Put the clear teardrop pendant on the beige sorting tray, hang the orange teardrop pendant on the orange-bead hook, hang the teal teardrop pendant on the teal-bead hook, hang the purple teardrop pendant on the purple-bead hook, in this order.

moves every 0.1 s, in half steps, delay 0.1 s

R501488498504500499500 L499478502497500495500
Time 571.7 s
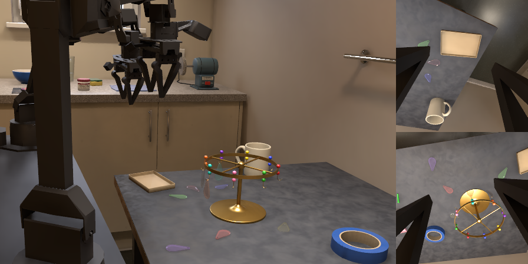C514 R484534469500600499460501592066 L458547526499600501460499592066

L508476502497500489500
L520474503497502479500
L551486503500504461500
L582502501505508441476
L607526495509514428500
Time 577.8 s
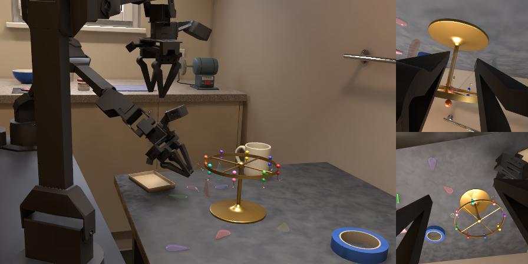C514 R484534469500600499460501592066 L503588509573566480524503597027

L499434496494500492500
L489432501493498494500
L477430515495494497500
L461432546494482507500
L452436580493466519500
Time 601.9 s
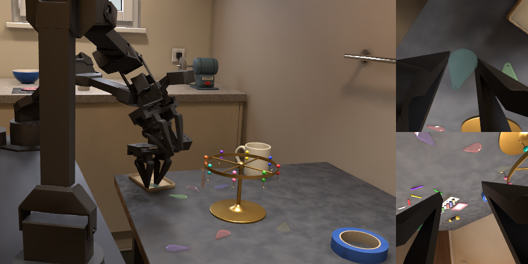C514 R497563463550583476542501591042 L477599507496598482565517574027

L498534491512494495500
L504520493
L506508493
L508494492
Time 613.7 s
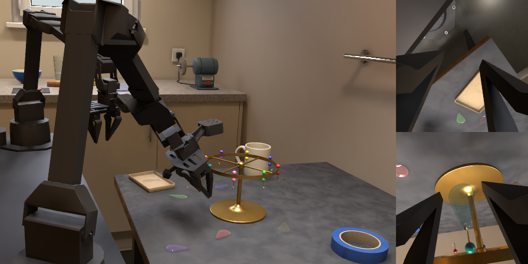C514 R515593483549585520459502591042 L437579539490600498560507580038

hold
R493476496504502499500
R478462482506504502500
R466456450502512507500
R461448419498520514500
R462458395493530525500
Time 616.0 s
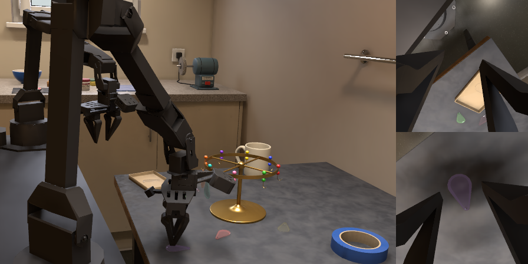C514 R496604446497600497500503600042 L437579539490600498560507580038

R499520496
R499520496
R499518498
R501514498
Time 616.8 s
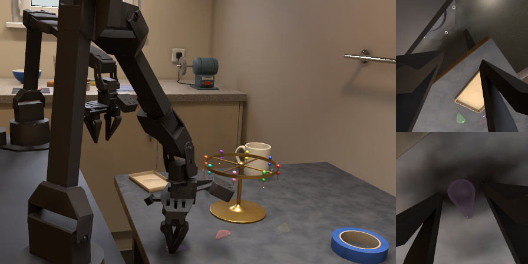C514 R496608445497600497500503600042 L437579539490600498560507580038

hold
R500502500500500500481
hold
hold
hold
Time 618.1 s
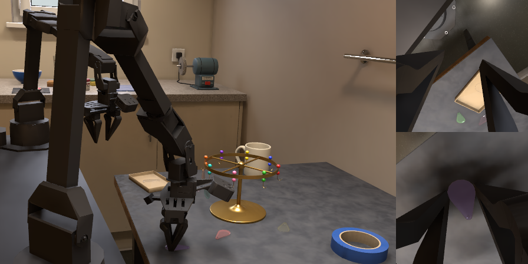C514 R496607446496600496502504600027 L437579539490600498560507580038

R502398610507548496500
R493420628505556497500
R483444644502562499500
R469468649501564502500
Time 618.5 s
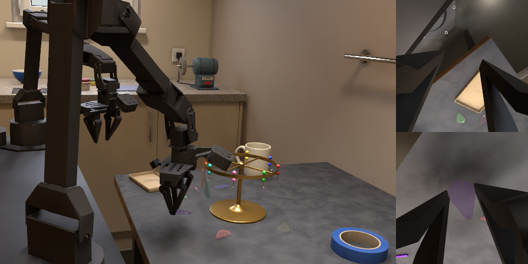C514 R496593461497600499529501596027 L437579539490600498560507580038

R458486652501566502500
R452498653501566502500
R442514648501564502500
R438528641501560502500
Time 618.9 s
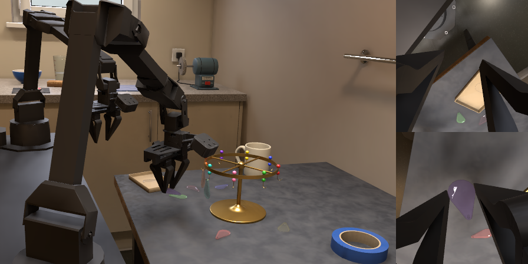C514 R490592483496600500562502578027 L437579539490600498560507580038

R438542624504552501500
R445552607504544501500
R458554582504532501500
R470552560504522501500
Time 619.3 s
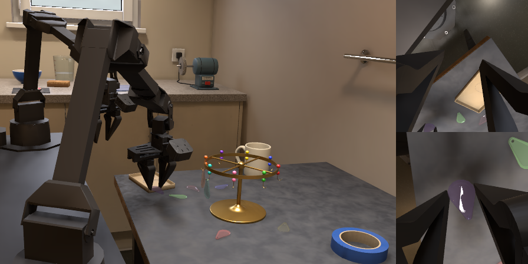C514 R481599500495600501582503557027 L437579539490600498560507580038

R481544541504514501500
R489534526
R492524514502504501500
R493516504
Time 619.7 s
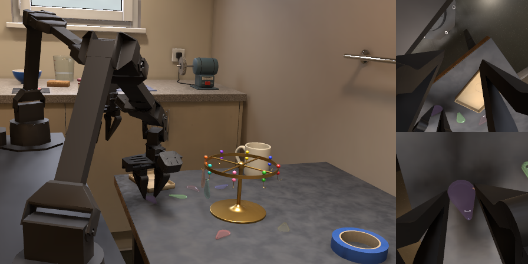C514 R478608505495600501586504550027 L437579539490600498560507580038

R493506502500500500500
hold
R496500501
hold
R496500501500500500511
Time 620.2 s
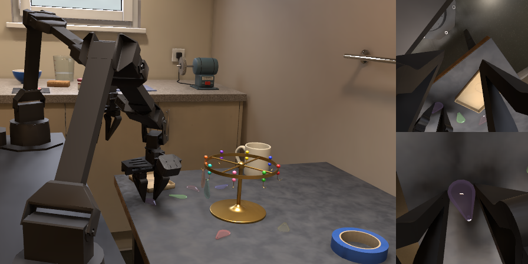C514 R478609505495600501586504550027 L437579539490600498560507580038

hold
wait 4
R499464502504498499500
R499430498507498498500 L505476495
R496396474507500498500 L516484479490506491500
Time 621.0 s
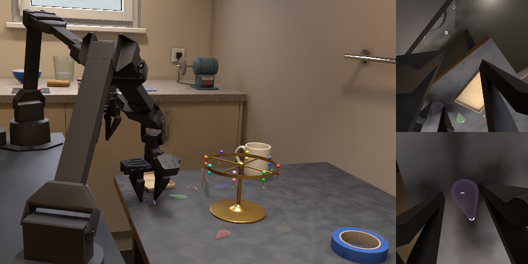C514 R477609504494600500587505550038 L437579539490600498560507580038

R495368449509502498500 L533494461485512488500
R492368419509504498500 L560502431476520481500
R487388391 L587512407471526476504
R483420369504502499500 L609518394470528471500
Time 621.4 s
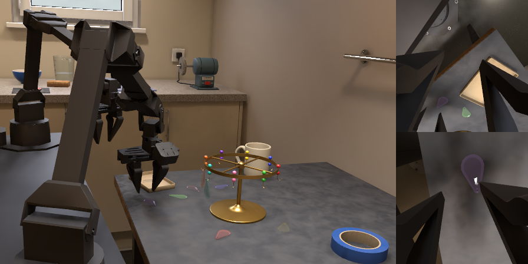C514 R476599497494600499587505550038 L441579536494600493564509576038

R477444360504500501500 L624520390469526469500
R478466364502500501500 L631524394471524470500
R479478375 L632532398473522470500
R482486396504502501500 L624542413478518474500
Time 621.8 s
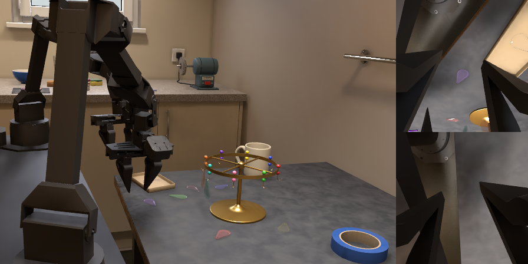C514 R473592476494600496587507549038 L457584520505598479576510564042

R485490417 L609550425481514476500
R489490439504502499500 L587552444486510482500
R492490459 L566548460489506487500
R496488476 L548538475
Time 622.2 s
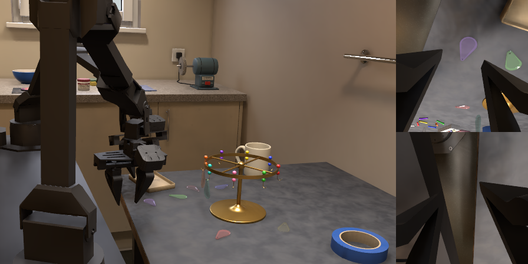C514 R470593461493600495587509549038 L473593509513594470583506556042

R497488487 L533528484
L519518492497500495500
L509512496
L507502498
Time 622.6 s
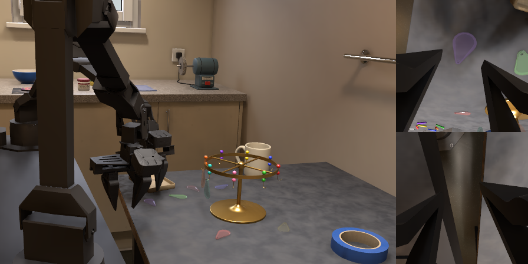C514 R470594457493600494587509548038 L477601506514594468584506555042

L504498499499500498500
hold
hold
L502498501499502498500
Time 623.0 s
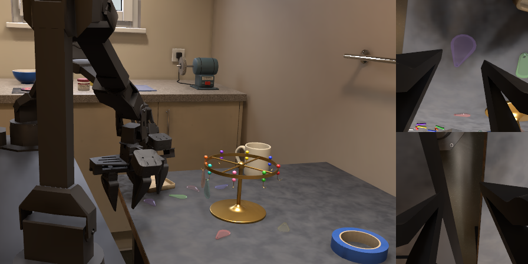C514 R470594456493600494587509548038 L478602506515593468584505555042

L502504501
L499510498499504498500
L497512497
L499510496
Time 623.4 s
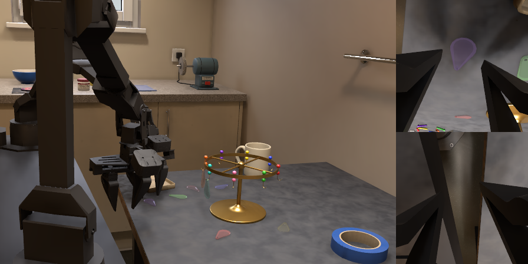C514 R469594456493600494587509548038 L477604506515593468584505554042

L499506496
L501502496
hold
L501496496
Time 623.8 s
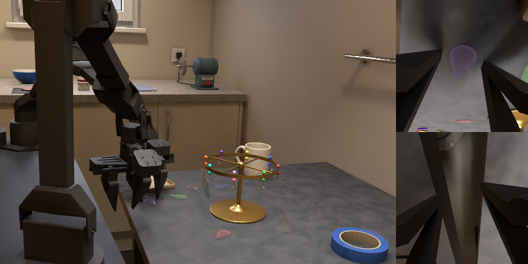C514 R469594456493600494587509548038 L477606506515593468585505553042

hold
hold
L501496496498500499481
hold
hold
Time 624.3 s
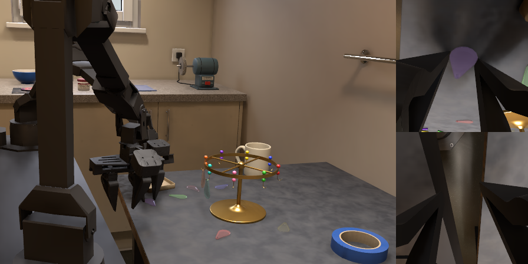C514 R469594456493600494587509548038 L477606506515593468585505553027

hold
L501496498498500499495
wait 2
L509450496495500495509
L517408498490500491500
L527374509480504489500
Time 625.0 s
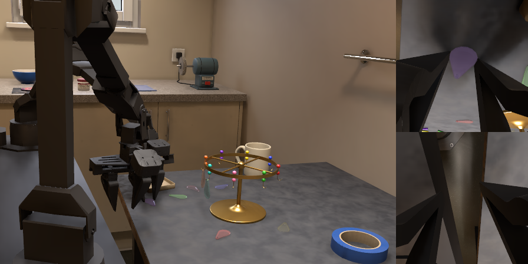C514 R469594456493600494587509548038 L477606506515593467585505553027

L539346523471508486500
L564336540458508479500
L580350556451506475500
L598364569447502467500
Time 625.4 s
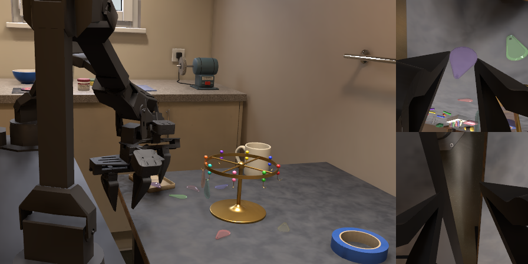C514 R469594456493600494587509548038 L481593510515588456588509547027

L610378577449496460500
L617408582455488459500
L619436583461482459500
L619446575469478459500
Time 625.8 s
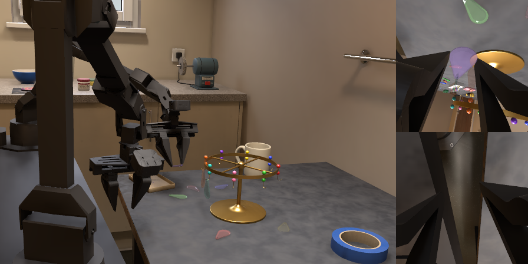C514 R469594456493600494587509548038 L497583521528572436589505545027

L616458564475476462500
L600478537483478471500
L586484512488484476500
L562488492
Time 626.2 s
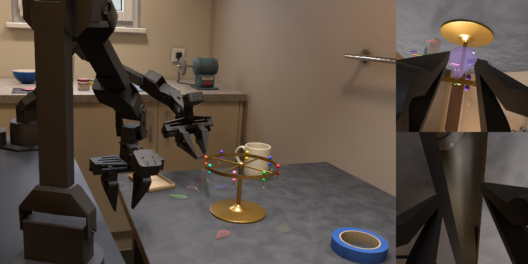C514 R469594456493600494587509548038 L512580530546557433584495554027

L542490482494498490500
L527488482
L517484482
hold
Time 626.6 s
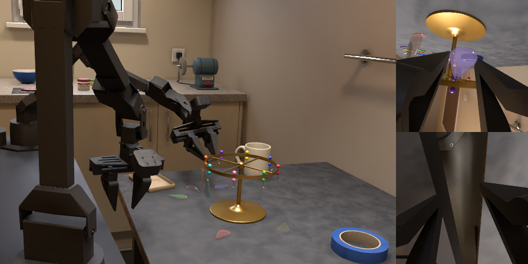C514 R469594456493600494587509548038 L518582529550554433583494556027

hold
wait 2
L504480491
L505482489499502498500
L507484489
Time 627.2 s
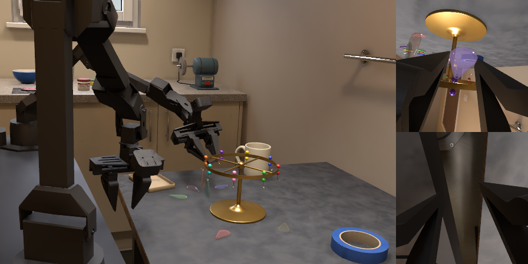C514 R469594456493600494587509548038 L519583528550554432583494556027

L507484487
L507486489
L507486489
L507484489497502495500
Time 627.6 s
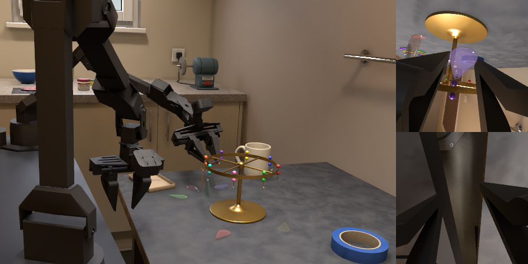C514 R469594456493600494587509548038 L519584527549555432583494555027

L506484491
L506482491497502495500
hold
hold
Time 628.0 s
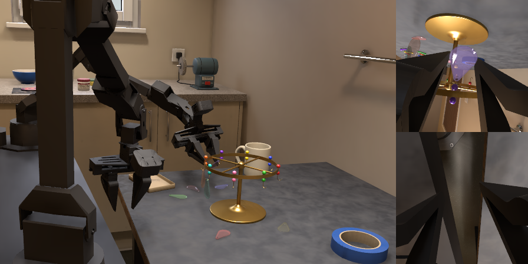C514 R469594456493600494587509548038 L519585527549555432583494555027

hold
L506476493
L506474491
L506476491499502498500
L507476489
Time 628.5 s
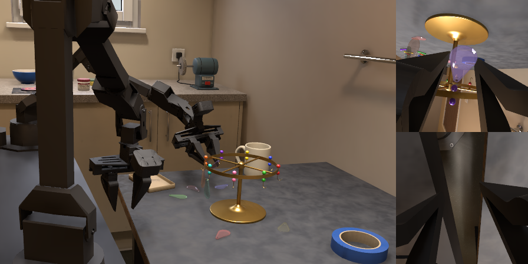C514 R469594456493600494587509548038 L520585526549555432583494555027

L507480489
L507480489
L506480491497502495500
hold
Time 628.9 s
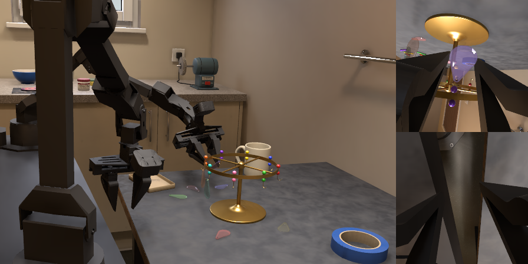C514 R469594456493600494587509548038 L520585526548555432584495554027

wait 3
L507476498
L508480500
L508486500497500497500
L508492500495498497500
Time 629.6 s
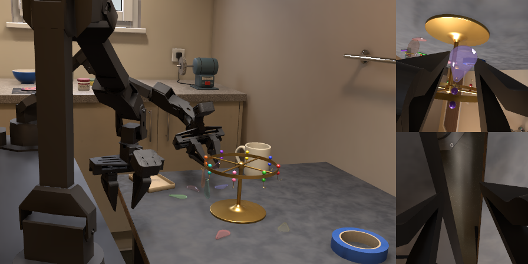C514 R469594456493600494587509548038 L520586526548555431584494554027

L511496499489498495500
L513496497484498492500
L519492492476500488500
L521488491473500487500
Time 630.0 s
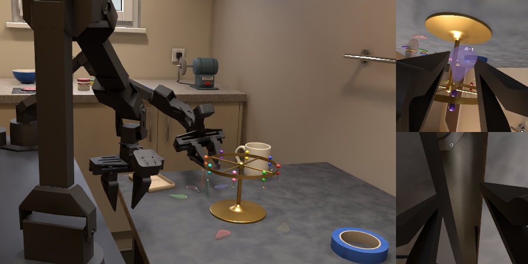C514 R469594456493600494587509548038 L521587525549550429584495554027

L521486489471500486500
L520482489471502486500
L516478486476502490500
L513476483482504491500
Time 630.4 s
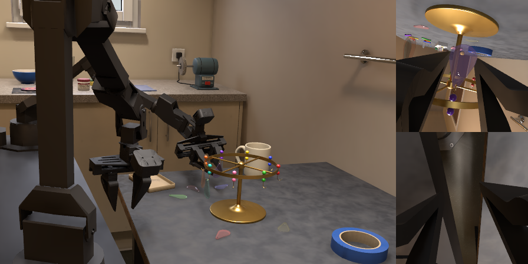C514 R469594456493600494587509548038 L523588523550538422585497553027

hold
L507474489
hold
hold
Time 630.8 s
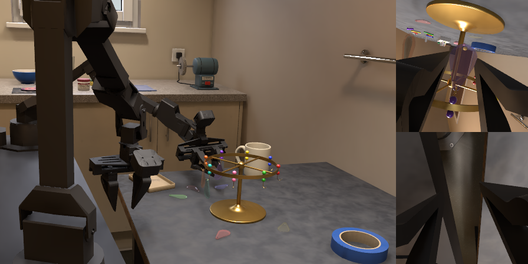C514 R469594456493600494587509548038 L524588522550533420585499553027

L503474495497500495515
hold
hold
hold
L503476495
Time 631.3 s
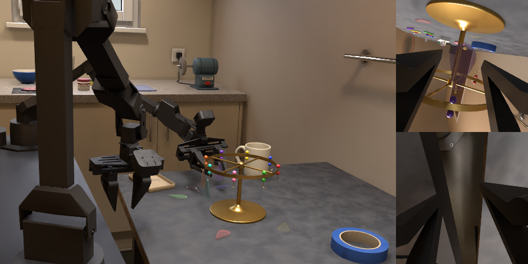C514 R469594456493600494587509548038 L524588522550533420585499553042

hold
hold
L497444510498502493500
L491416527496502491500
L477394548
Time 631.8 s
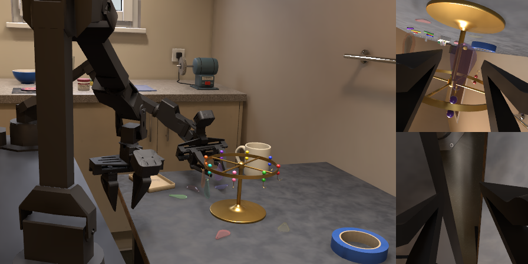C514 R469594456493600494587509548038 L524588522550533420585499553042

L469366564
L465362563495500486500
L462376556497502489500
L468392543
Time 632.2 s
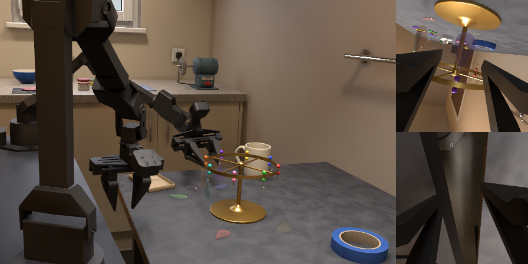C514 R469594456493600494587509548038 L519582529549533419586499552042

L473406532
L482416522
L488426513
hold
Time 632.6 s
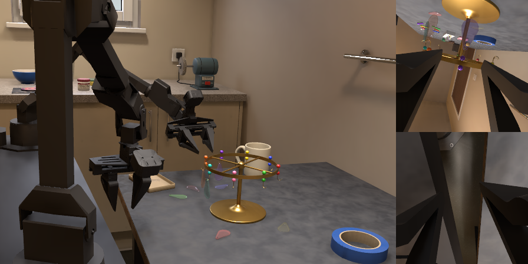C514 R469594456493600494587509548038 L514576535548534419586499551042

hold
hold
hold
L499438502
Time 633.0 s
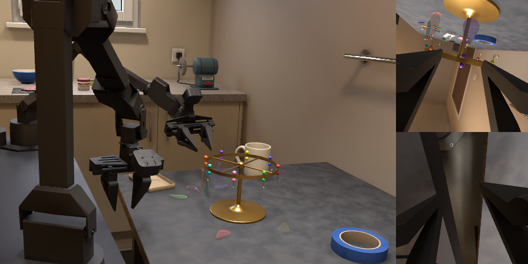C514 R469594456493600494587509548038 L513576536548534419586500551042

hold
hold
hold
hold
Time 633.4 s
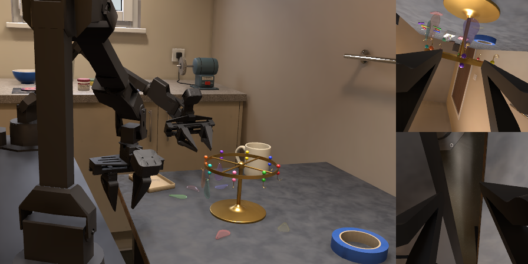C514 R469594456493600494587509548038 L513576536548534419586500551042

hold
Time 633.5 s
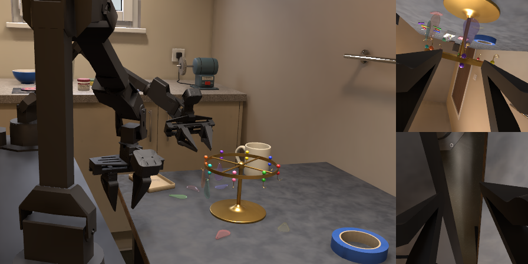C514 R469594456493600494587509548038 L513576536548534419586500551042

hold
hold
hold
hold
hold
hold
hold
hold
hold
hold
hold
hold
hold
hold
R502484507506500500500
done
